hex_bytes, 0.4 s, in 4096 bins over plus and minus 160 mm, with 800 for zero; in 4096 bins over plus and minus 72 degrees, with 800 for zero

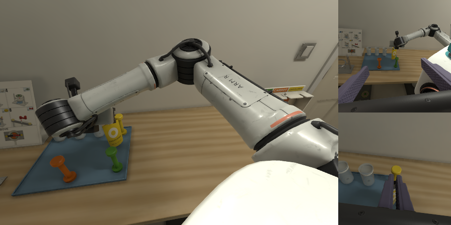R -236 323 422, -8 59 80, 99 0 10, 6. L -253 45 -216, 1 34 94, 97 -25 7, 128. Base. Head -43 36. Camera 1370, 0 59 81, 100 0 0

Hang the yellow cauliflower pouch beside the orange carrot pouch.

934C6F7F57D1800829F32800800800800800800000800800800800800
